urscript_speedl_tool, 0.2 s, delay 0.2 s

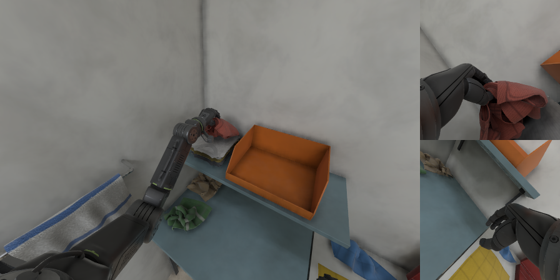R 324 615 108, 6 96 26, 22 -26 94, 30, tips 12 18 105, 18 60 105, 3 60 105, -11 61 103, -24 63 92. L 30 318 617, 41 62 67, -33 79 -52, 1, tips 13 -34 103, 18 -49 106, 4 -47 105, -11 -41 102, -24 -43 92. Base. Head 20 34. Camera 1628, 0 57 82, 100 0 0

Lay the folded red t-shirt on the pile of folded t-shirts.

speedl(in_tool([0.000, 0.000, 0.000, 0.00, 0.00, 0.00]), a=5) # right
rq_move(162) # right
set_thumb([0.000, 0.000, 0.000]) # right
set_index([0.000, 0.000, 0.000]) # right
set_middle([0.000, 0.000, 0.000]) # right
set_ring([0.000, 0.000, 0.000]) # right
set_little([0.000, 0.000, 0.000]) # right
speedl(in_tool([0.003, 0.075, -0.003, 0.19, -0.01, 0.02]), a=5) # left
rq_move(255) # left
set_thumb([0.000, 0.000, 0.000]) # left
set_index([0.000, 0.000, 0.000]) # left
set_middle([0.000, 0.000, 0.000]) # left
set_ring([0.000, 0.000, 0.000]) # left
set_little([0.000, 0.000, 0.000]) # left
set_base([0.000, 0.000, 0.00])
set_head([0.00, 0.00])
